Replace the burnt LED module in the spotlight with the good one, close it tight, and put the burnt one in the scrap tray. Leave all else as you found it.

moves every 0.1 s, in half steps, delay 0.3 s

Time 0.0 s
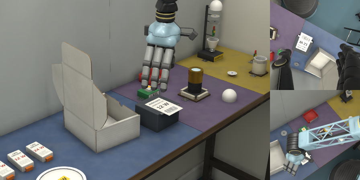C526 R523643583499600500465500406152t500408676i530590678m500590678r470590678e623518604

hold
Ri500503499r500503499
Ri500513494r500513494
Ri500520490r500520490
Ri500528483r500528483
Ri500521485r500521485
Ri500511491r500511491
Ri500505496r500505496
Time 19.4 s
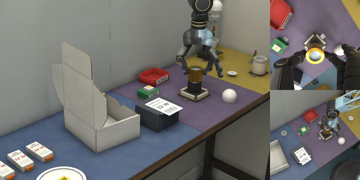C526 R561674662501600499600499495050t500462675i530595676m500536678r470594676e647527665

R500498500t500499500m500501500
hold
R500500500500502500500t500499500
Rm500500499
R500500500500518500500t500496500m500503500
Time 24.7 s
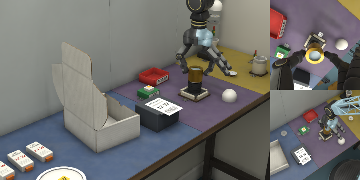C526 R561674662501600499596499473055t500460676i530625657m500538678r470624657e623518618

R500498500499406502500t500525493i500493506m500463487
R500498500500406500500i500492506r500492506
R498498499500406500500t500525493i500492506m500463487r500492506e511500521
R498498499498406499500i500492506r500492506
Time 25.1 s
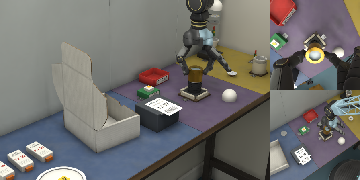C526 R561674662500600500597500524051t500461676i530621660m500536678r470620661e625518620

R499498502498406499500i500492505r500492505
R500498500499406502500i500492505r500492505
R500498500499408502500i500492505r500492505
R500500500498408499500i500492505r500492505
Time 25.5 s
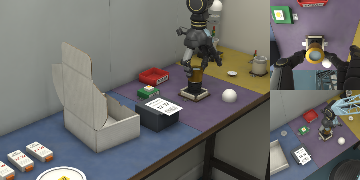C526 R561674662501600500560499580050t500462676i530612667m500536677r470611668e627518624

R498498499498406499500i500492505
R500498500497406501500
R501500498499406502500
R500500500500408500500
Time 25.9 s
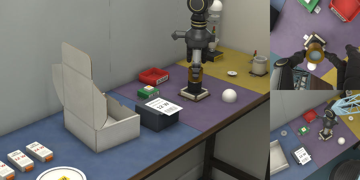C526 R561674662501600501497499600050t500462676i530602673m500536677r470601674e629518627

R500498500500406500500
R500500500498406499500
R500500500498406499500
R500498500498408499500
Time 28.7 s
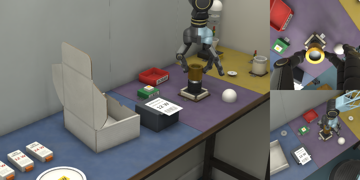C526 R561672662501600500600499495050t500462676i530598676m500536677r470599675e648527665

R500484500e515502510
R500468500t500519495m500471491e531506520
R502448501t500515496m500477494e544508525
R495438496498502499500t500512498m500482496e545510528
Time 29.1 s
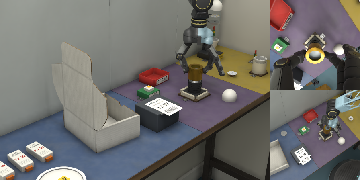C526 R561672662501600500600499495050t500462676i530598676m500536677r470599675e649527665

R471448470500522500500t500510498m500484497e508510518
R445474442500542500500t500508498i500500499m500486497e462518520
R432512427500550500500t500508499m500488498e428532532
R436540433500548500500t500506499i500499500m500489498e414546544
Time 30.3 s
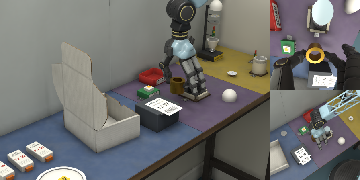C526 R541682641501600499570499429052t500461676i530595676m500537678r470599674e623541675

R500520500
hold
hold
R502502501500500500500t500507499i500499501m500489498r500498500
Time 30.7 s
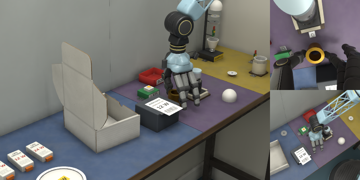C526 R540691640500600500551500414052t500461676i530595675m500537678r470597676e617542673

hold
Rt500504499m500494499r500499500
Rt500499500i500500499m500500501r500502500
Rm500501500
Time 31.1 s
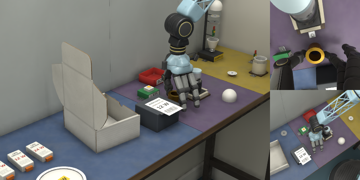C526 R540691641500600499551500414052t500461676i530595676m500537678r470595676e617542673

R500500500500498500500t500499500i500501499m500501500
Rt500499500
Rt500498500i500503499m500501500r500502499
R500484500t500495500i500504499m500505500r500503498
R500456500t500493500i500515492m500507500r500515491
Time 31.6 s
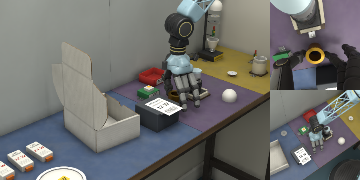C526 R540692641500600499551499414056t500460676i530595675m500539678r470597676e617542673

R503432503500516500500i500519489r500516490e547466484
R509420510500544500500t500497500i500519487m500503500r500518488
R520420521500564500500i500514490r500513490
R530424533500572500500i500509493r500510492
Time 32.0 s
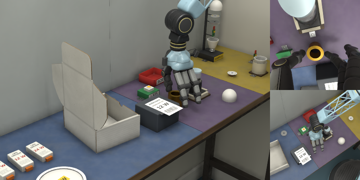C526 R541684641500600500548500412067t500454676i530609669m500544678r470608669e622539671

R543436544500572500500i500505496r500507495
R549450555500572500500i500502498
R554464559500572500500
R555478562499574497500i500501499
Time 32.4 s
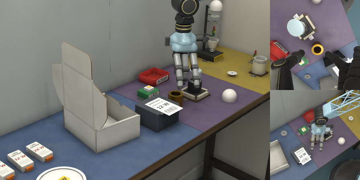C526 R547668647499600500501500400068t500453676i530623658m500545678r470623658e636526658

R551494556499572497500
R539512543501572498500e512490479
R523516524503556499500
R509510510500528500500
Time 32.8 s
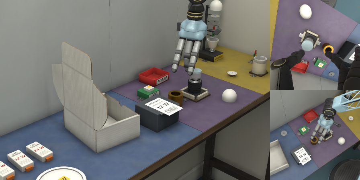C526 R558663659499600499450499413068t500453676i530624657m500545678r470624657e646519647

R502502501500506500500
hold
hold
R500514500t500504500m500496500
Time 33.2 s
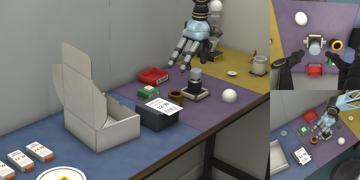C526 R561665662499600500430499429068t500453676i530624657m500545678r470624657e646519646

R502528501t500507500m500493500
R500540500t500510500m500490500
R500542500t500511500m500489500
R500530500t500502499m500496499
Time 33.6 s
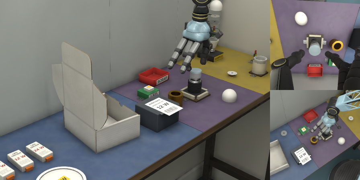C526 R561668662499600500430499428063t500456676i530624657m500542678r470624657e645520648

R500518500t500510498i500496504m500485496r500498502
R500506500t500502500i500501500m500498500r500500499
Rt500504501m500498501
Rt500506499i500499500m500490498r500499500
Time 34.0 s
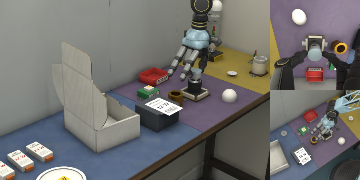C526 R561675662499600500430499428044t500464675i530624657m500531677r470624658e641522652

Rt500515496i500496504m500475492r500498501
Rt500519494i500493506m500469488r500496503
Rt500517495i500492506m500474491r500495504
R500498500t500516496i500492506m500477493r500496503
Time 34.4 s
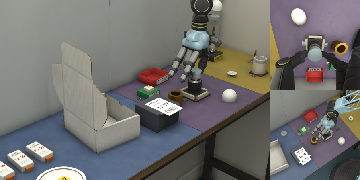C526 R561675662499600500430499428039t500467676i530620661m500529677r470618663e641522652

R500488500t500514496i500493505m500480493r500497502
R502476494t500513496i500493505m500481494
R511470472t500512497i500494504m500482495r500499500
R520474443t500511497m500483495r500501499
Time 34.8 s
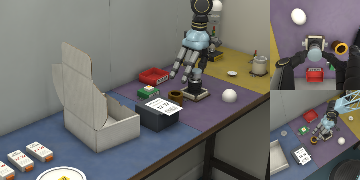C526 R561674662499600500430499428038t500467675i530612668m500529677r470609669e642522652

R528500423i500499500m500484495
R530530417t500510498i500499500
R525558428i500498501m500485496
R519570445t500509498i500495503
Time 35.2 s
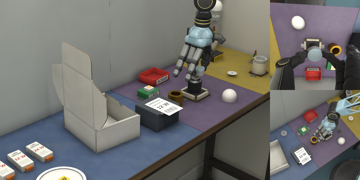C526 R564670652499600500430500428039t500467675i530606672m500529678r470604673e645518642

R512574464i500494503
R509570478i500496502m500486496
R504560489t500509498i500497501
R502550494i500497501m500487496e455522523
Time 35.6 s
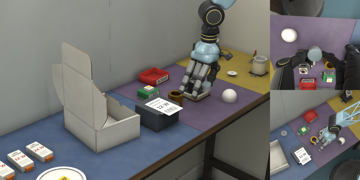C526 R568684640499600500430500428039t500467676i530601674m500529678r470603673e636520644

R501536498e465518519
R500526500t500508498i500497501
R500512500i500497501
R500504500
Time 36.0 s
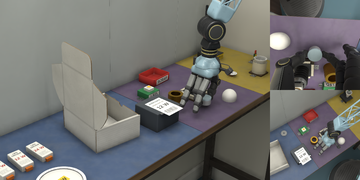C526 R569695638499600500430499428039t500467676i530597675m500529678r470603673e626525649

hold
hold
Rt500506498m500490497r500504498
Rt500502499m500496499r500501499
Rt500499500m500501500r500499500
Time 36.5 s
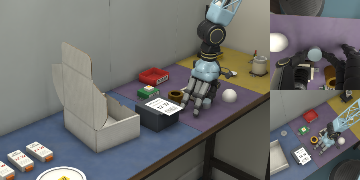C526 R569696638499600500430499428039t500467676i530594676m500529678r470603673e624526650

Rr500499501
Rt500499500m500501500r500496502
R500494500500498500500t500499500
R500470500t500497500i500504498m500504500r500501500
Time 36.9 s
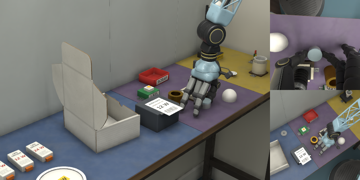C526 R569696638499600500430499428042t500465676i530594676m500531678r470603673e624526650

R499442504t500493500i500513494m500508500r500509495
R496426516t500493500i500517491r500516489
R490424532t500496500i500516490r500515489
R482430551i500515489r500509493
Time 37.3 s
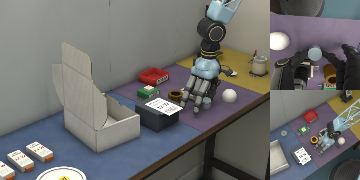C526 R569690638499600500431499428049t500463676i530599674m500534678r470605672e630523647

R477438564500502500500i500513490m500501500r500507494
R475450572r500505496
R474460574i500506496r500505496
R477478564
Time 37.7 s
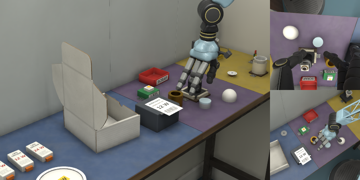C526 R566676648499600500431499428057t500459676i530619662m500539678r470615665e642519644

R483496549r500505496
R490504526501502498500r500505496
Rr500505496
R500500500r500505495
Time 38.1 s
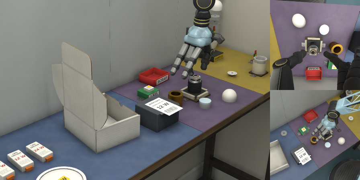C526 R562671661499600500430499428057t500459676i530624657m500539678r470618663e644520648

hold
R500502500t500502500m500498500
R500510500500496500500t500505500m500495500
R500522500t500508500m500492500
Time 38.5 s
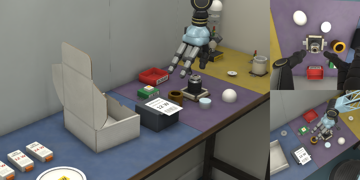C526 R561671662500600500430500429057t500459676i530624657m500539678r470623658e643521649

R500530500500496500500t500511500m500489500e488514525
R500532500t500512500m500489500
R500522500t500512500m500489500
R500514500t500505499i500499501m500492498r500498502
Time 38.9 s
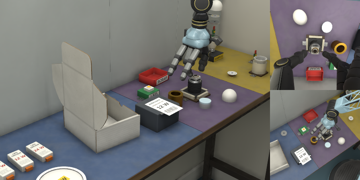C526 R561675662500600500431500427043t500466676i530624657m500532678r470625657e641522652

Rt500501500i500501500m500499500r500500501
Rt500506498i500498501m500490497r500498502
Rt500515495i500495504m500478492r500493506
Rt500523491i500492507m500466485r500492507
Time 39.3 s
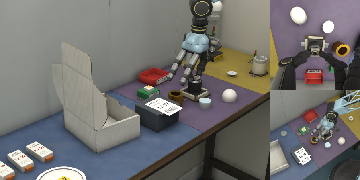C526 R561678662500600500432500427027t500473676i530624657m500524678r470624657e640524655

Rt500523491i500493505r500493505
Rt500522492i500495504m500468486r500495504
Rt500520492i500495504m500470487r500495504
R500498500t500519493i500493504m500471488r500493505
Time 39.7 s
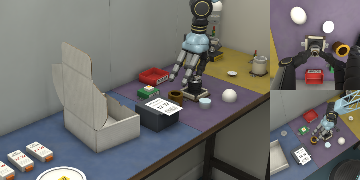C526 R561678662500600500432500427023t500476675i530614666m500522677r470614666e640524655

R500492500t500518493i500496502m500472488r500496503
R500488500i500496502
R497484503499500502500i500493504m500473489
R476480519499504504500i500492504
R453474538496508505500t500517494
